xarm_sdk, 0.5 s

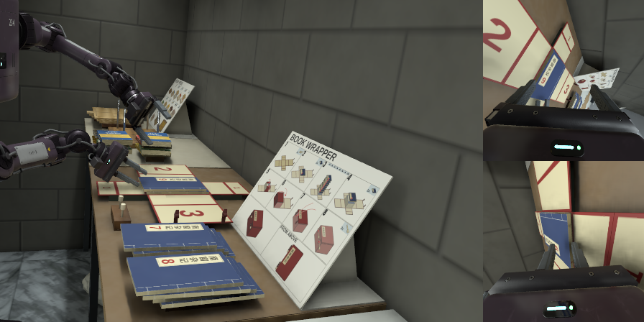R 467 133 54, 83 23 -50, -48 -14 -87, 32. L 497 280 179, 68 -46 -57, 48 -32 82, 110. Base. Camera 650 -1186 457, 9 97 -24, 99 -6 11
right.set_servo_cartesian([467.0, 133.4, 54.3, -120.1, 0.0, -74.3])
right.set_gripper_position(248)
left.set_servo_cartesian([497.3, 280.4, 179.4, 124.8, 0.2, 56.2])
left.set_gripper_position(850)
base.move(0.0, 0.0, 0.0)

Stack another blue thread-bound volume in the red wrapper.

right.set_servo_cartesian([481.7, 134.7, 54.2, -120.1, 0.0, -73.8])
left.set_servo_cartesian([497.8, 280.4, 179.2, 124.9, 0.1, 56.2])
base.move(-0.1, -0.1, 0.0)
